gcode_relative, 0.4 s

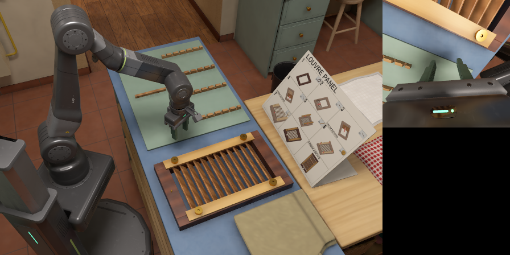R 255 -378 972, -1 0 -100, -91 42 1, 49. Base. Camera -555 -634 2001, 62 16 -76, 26 -97 0

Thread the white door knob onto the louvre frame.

G91 G1 X81.8 Y42.8 Z-5.0 A-0.1 B-0.3 C32.0 S48.7
